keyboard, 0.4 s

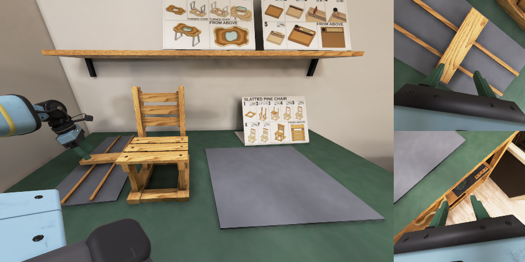R 375 285 -4, 25 82 51, 89 1 -46, 52. L -485 344 486, 24 96 13, 47 0 -88, 69. Base. Head 43 26. Camera 435, 0 44 90, 100 0 0

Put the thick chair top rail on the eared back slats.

L> d10 w19 i2 e13 l9
